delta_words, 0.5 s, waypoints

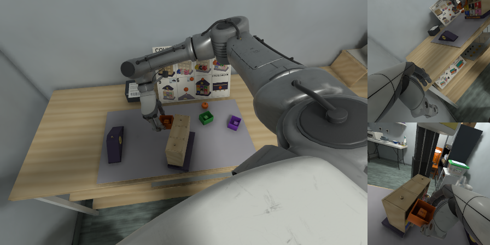R -90 606 426, 34 94 -2, -10 1 -99, 45, tips 14 20 134, 26 80 135, 7 81 135, -11 47 60. L -642 616 6, 0 100 0, -12 0 -99, 59, tips 12 -13 134, 26 -88 136, 7 -89 136, -11 -43 71. Base. Head -33 55. Camera 757, 0 82 57, 100 0 0

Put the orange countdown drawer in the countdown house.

R right 9 near 3 cw 1 tipleft 3 close 15t500523495i499489498m499489497r500500500 L right 0 tipaway 0t500500500i500500500m500500500r500500500 B500500500
